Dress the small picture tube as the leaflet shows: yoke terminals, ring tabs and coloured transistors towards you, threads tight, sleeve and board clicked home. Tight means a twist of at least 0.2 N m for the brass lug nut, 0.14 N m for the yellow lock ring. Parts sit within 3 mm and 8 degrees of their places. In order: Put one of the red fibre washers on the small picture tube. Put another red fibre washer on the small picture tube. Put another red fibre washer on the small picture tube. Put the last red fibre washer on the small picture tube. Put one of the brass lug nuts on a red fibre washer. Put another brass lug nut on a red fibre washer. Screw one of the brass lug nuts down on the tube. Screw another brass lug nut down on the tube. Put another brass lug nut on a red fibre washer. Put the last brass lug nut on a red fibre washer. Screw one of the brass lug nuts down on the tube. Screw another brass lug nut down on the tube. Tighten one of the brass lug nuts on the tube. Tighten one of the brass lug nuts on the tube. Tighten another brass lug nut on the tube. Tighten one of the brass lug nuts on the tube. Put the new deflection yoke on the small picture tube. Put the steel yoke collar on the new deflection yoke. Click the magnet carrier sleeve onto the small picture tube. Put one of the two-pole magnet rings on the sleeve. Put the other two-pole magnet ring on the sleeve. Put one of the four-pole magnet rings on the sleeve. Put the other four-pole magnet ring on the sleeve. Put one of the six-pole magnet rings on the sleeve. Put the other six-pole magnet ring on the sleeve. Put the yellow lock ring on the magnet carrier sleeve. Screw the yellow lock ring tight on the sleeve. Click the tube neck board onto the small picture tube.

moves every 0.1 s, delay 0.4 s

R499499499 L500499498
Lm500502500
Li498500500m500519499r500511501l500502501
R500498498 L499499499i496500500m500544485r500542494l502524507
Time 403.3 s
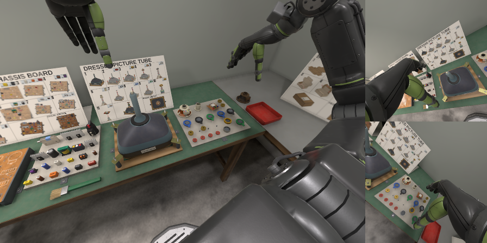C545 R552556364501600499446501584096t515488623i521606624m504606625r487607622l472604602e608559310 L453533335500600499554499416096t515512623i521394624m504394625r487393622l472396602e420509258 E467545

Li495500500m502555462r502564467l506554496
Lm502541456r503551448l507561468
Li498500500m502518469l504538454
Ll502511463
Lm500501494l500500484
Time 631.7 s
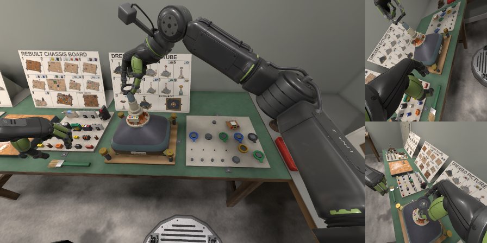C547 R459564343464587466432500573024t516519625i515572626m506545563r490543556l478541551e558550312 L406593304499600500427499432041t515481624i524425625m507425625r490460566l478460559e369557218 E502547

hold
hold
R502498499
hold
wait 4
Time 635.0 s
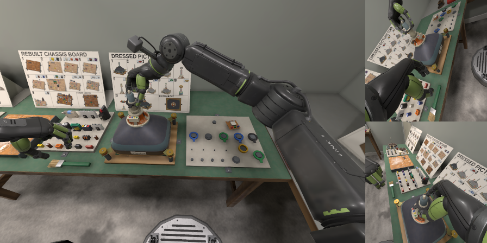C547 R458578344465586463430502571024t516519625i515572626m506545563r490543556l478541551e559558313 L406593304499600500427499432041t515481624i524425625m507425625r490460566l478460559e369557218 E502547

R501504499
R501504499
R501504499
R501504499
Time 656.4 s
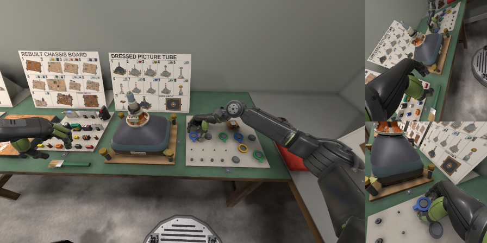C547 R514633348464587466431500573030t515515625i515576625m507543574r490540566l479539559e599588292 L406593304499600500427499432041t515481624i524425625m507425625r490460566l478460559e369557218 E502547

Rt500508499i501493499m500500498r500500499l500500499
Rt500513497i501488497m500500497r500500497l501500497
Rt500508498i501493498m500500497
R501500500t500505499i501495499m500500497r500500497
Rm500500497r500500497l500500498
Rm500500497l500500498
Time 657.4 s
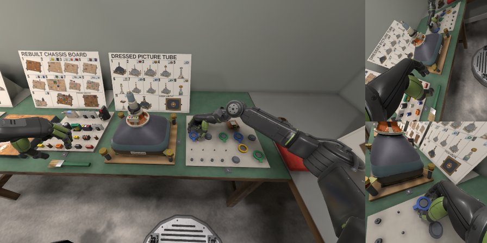C547 R514633348464587466431500573024t516518624i516572625m507543569r490540561l479539556e599589292 L406593304499600500427499432041t515481624i524425625m507425625r490460566l478460559e369557218 E502547

hold
Rm500500499r499502499l500501499
hold
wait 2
R501492500
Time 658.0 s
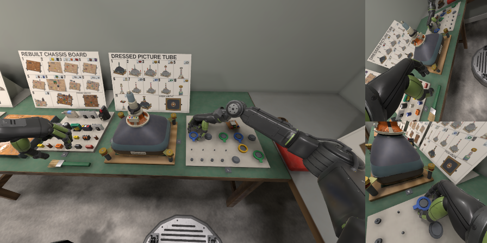C547 R514633348464587466431500573025t516518624i515572625m507544566r490542558l478541553e599589292 L406593304499600500427499432041t515481624i524425625m507425625r490460566l478460559e369557218 E502547

R500483500t499504499i500495499m500500501
R499472500r500500501l501500501
R498465499t500504500i501496500e504482506
R494458498m500500501r500499501
R488454497t501505500i501495500
R481452497t500504499i500496499
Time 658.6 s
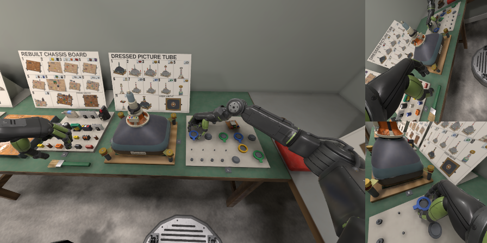C547 R514630348463587466431500573025t515518624i515572625m507544565r490542558l478541553e600587292 L406593304499600500427499432041t515481624i524425625m507425625r490460566l478460559e369557218 E502547

R477453497
R474455497r500500501l500499501
R473455497m500500501e482475516
R473455496e481474515
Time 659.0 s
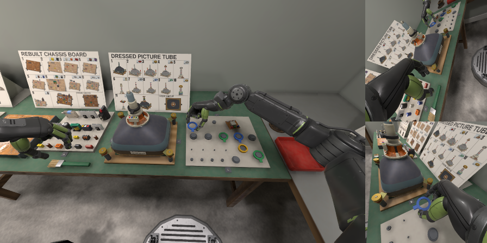C547 R511612348463587466432500573025t515518624i515572626m507544567r490542559l479541554e600579295 L406593304499600500427499432041t515481624i524425625m507425625r490460566l478460559e369557218 E502547

R473455496e479474514
R471457496t501506500i501495499r500500499l501500499
R468458496t501507500i501494499m500500499l501501499
R464464496t501508499i501493499m500500498r500501498l500501498
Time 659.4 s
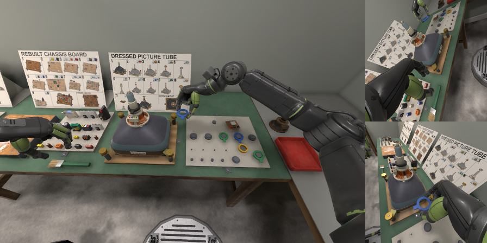C547 R500593347464587466431500573025t515518624i515572625m507544567r490541560l478540554e593570302 L406593304499600500427499432041t515481624i524425625m507425625r490460566l478460559e369557218 E502547

R460470495t500504500i500496500
R459479495i500497500l501500500
R460486495t500503500m500500501r500500501l501500501
R467493496
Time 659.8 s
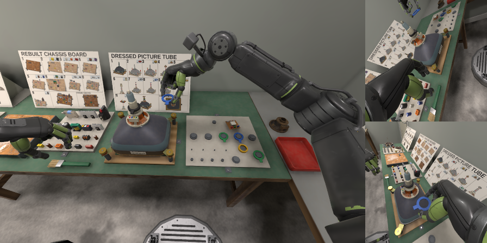C547 R486574346464587466431500573025t515518624i515572625m507544567r490541559l479540554e583558308 L406593304499600500427499432041t515481624i524425625m507425625r490460566l478460559e369557218 E502547

R474497497e479492501
R483499498
R489499498
R493499498
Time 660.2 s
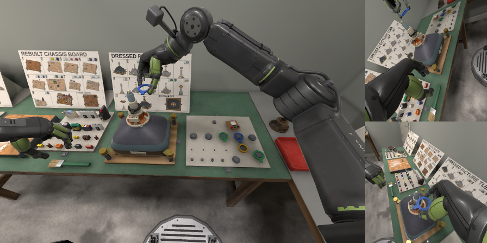C547 R469565344464587466431500573025t515518625i515572625m507544566r490542558l479541553e567551312 L406593304499600500427499432041t515481624i524425625m507425625r490460566l478460559e369557218 E502547

R497499499
hold
hold
R501499499
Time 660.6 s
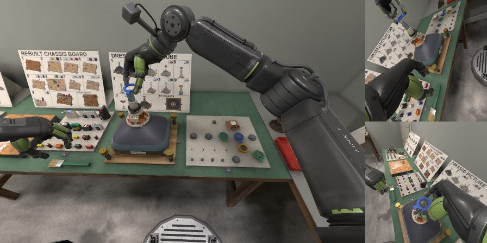C547 R460564343464587466431500573025t515518625i515572625m507544567r490542559l479541554e560549312 L406593304499600500427499432041t515481624i524425625m507425625r490460566l478460559e369557218 E502547

hold
hold
hold
hold
hold
R501498499
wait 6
R500502499498500500500
R500505500497500501500
R500508501
R501510500499500500500
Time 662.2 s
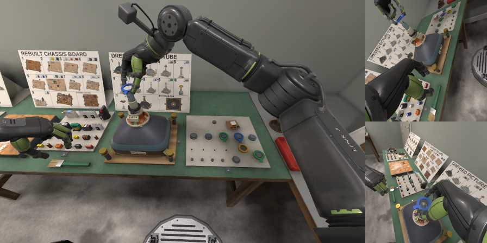C547 R459564343463587466432500573025t515518625i515572625m507544567r490542559l479541554e559548312 L406593304499600500427499432041t515481624i524425625m507425625r490460566l478460559e369557218 E502547

R501511499
R501512499
R501512499
R501511500
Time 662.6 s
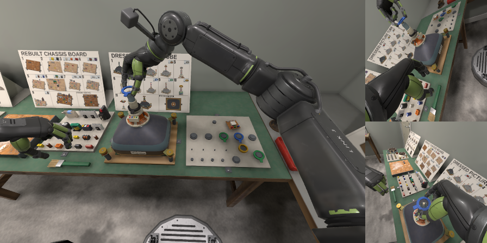C547 R458567344463585464432501573025t515518625i515572625m507544567r490542559l479541554e558550312 L406593304499600500427499432041t515481624i524425625m507425625r490460566l478460559e369557218 E502547

R501508500
R501505499
R501502499
hold
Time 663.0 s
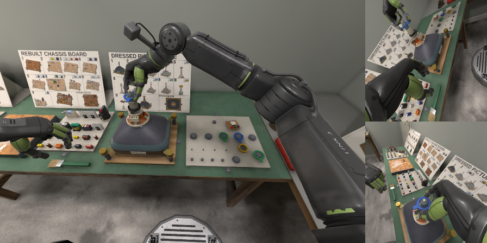C547 R458572343463585463431502573025t515518625i515572625m507544567r490542559l479541554e559554313 L406593304499600500427499432041t515481624i524425625m507425625r490460566l478460559e369557218 E502547

hold
hold
R501500499
R501502499
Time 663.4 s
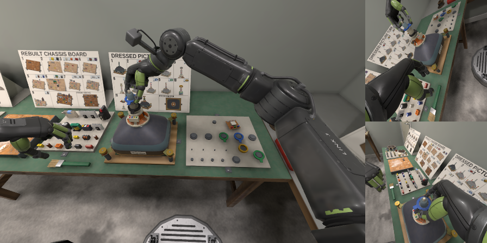C547 R458575344463585463431502573025t515518625i515572625m507544567r490542559l479541554e559555313 L406593304499600500427499432041t515481624i524425625m507425625r490460566l478460559e369557218 E502547

R501504499
R501504499
R501504499
R501504499
R501504499
R501504500
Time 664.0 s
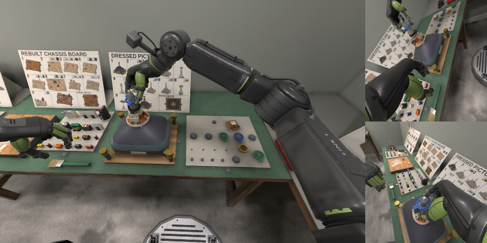C547 R458576344463585463431502573025t515518625i515572625m507544567r490542559l479541554e559556313 L406593304499600500427499432041t515481624i524425625m507425625r490460566l478460559e369557218 E502547

R501504500
R501504499
R501504499
R501505499
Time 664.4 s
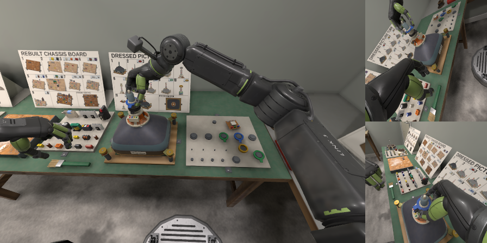C547 R458578343463585463431502573025t515518625i515572625m507544567r490542559l479541554e560557313 L406593304499600500427499432041t515481624i524425625m507425625r490460566l478460559e369557218 E502547

R502505499
R502504499
R501503500
hold
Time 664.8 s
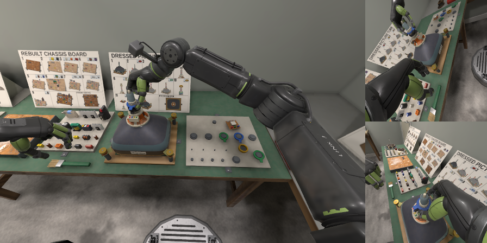C547 R458580344463585463431502573025t515518625i515572625m507544567r490542559l479541554e560559313 L406593304499600500427499432041t515481624i524425625m507425625r490460566l478460559e369557218 E502547

hold
R501499499
hold
Rt500502500i500498500
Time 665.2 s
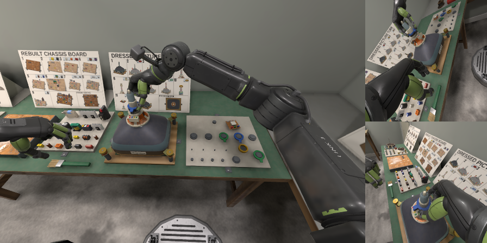C547 R458583344463585463431502573025t515518625i515572625m507544567r490542559l479541554e560560312 L406593304499600500427499432041t515481624i524425625m507425625r490460566l478460559e369557218 E502547

R501499499t500499500i500499500
Rt500498500i500502500
Rt500496500i500504500
Rt500494500i500509500m500500502r500499502l500499501
Rt500497500i500507500m500499504r500500502
Ri500504500m500499505r500500502l500500503
Rm500500505r500500502l500500503
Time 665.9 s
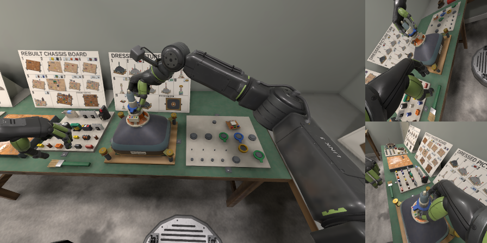C547 R458583344463585463431502573028t515516625i515573626m507544567r490542559l479541554e560560312 L406593304499600500427499432041t515481624i524425625m507425625r490460566l478460559e369557218 E502547

R504497502t500498500i500503500r500500502
R509493507r500500502l500500502
R517489512r500500502
R524487516l500500501e511492499
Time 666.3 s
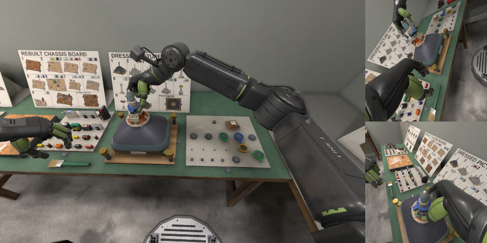C547 R458583344463585463431502573034t515513625i515581626m507543571r490542561l478540556e560560312 L406593304499600500427499432041t515481624i524425625m507425625r490460566l478460559e369557218 E502547

R534492515500499500500
R544502509500497500500r500499501l501499501
R550510503500496500500
R552514499501496500500r500499501
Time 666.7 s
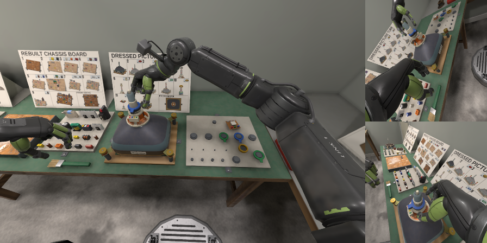C547 R463580348463585463431502573038t515511625i515583626m507544574r490542564l478540558e562560312 L406593304499600500427499432041t515481624i524425625m507425625r490460566l478460559e369557218 E502547

R551517497501495500500r500499501
R551517496500495500500e536512486
R551517496500496500500
R552517497501496500500
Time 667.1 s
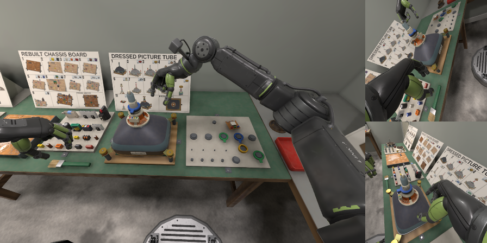C547 R482582351465585462429502570038t515511625i515583626m507544574r490541565l479539559e573562310 L406594304499600500427499432041t515481624i524425625m507425625r490460566l478460559e369557218 E502547

R552517497501495500500
R551517497500495500500
R551518497500496500500
R551518497500496499500e523504482
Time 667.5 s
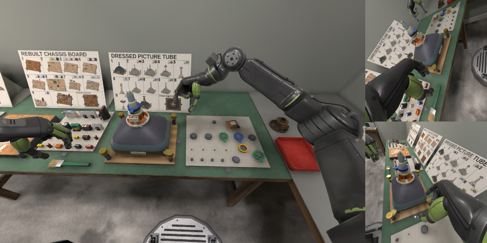C547 R504590350467586461424501566038t515511625i515583626m507544574r490540566l479539560e590568304 L406593304499600500427499432041t515481624i524425625m507425625r490460566l478460559e369557218 E502547

R551517497500495499500
R551517497500495500500
R551520497500496500500
R550523497501496500500
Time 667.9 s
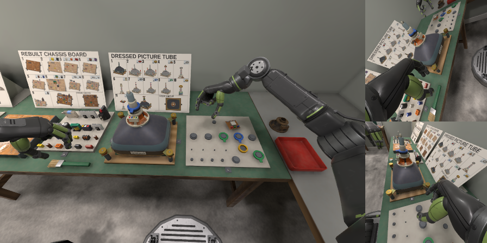C547 R526598349469586460420500561038t515511625i515583626m507544574r490540566l479539560e602573296 L406593304499600500427499432041t515481624i524425625m507425625r490460566l478460559e369557218 E502547

R545526497
R538529497
R530529498
R522525499
